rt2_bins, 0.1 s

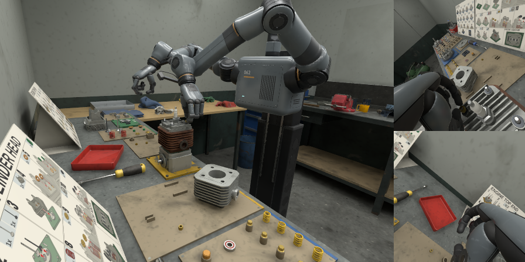R 527 -327 237, 0 0 -100, 100 -10 0, 9, tips 17 28 107, 26 64 109, 6 43 74, -13 40 67. L 512 -8 181, 0 0 -100, -20 -98 0, 0, tips 14 -38 105, 25 -57 108, 6 -44 71, -13 -41 63. Base. Camera 977 583 379, -62 -73 -29, -77 64 4

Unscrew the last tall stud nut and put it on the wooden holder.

0 128 128 128 128 128 128 231 128 128 128 128 128 128 128 128 128 128 128 128 129 128 128 128 128 83 232 128 128 128 128 128 128 128 128 128 128 129 129 128 128 128
